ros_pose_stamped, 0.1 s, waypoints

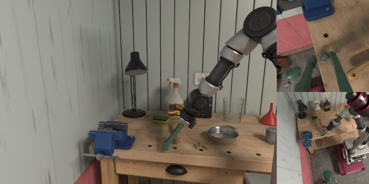R 330 464 917, 9 52 -85, 99 -12 3, 37. Camera -536 391 1356, 95 22 -22, 22 -98 -3
pose: {position: {x: 0.3303, y: 0.4641, z: 0.9168}, orientation: {x: -0.716, y: -0.642, z: -0.214, w: 0.171}}
gripper: {position: 0.0368}

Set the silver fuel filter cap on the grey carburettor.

pose: {position: {x: 0.3330, y: 0.4707, z: 0.9068}, orientation: {x: -0.716, y: -0.643, z: -0.216, w: 0.167}}
